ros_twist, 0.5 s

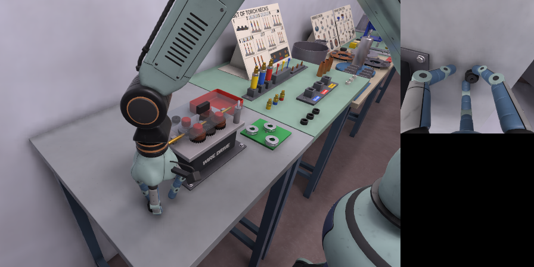R 374 278 20, 0 1 -100, 25 97 1, 34, tips 0 -33 147, 19 8 152, -19 8 152. Base. Camera 68 484 467, 54 -60 -59, -73 -68 3

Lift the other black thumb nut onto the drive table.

twist: {linear: {x: 0.021, y: -0.001, z: 0.120}, angular: {x: 0.01, y: 0.00, z: 0.49}}
gripper: {position: 0.019}
thumb: {thumb_x: 0.000, thumb_y: 0.000, thumb_z: 0.000}
index: {index_x: 0.000, index_y: 0.000, index_z: 0.000}
middle: {middle_x: 0.000, middle_y: 0.000, middle_z: 0.000}
cmd_vel: {linear: {x: 0.000, y: 0.000}, angular: {z: 0.000}}
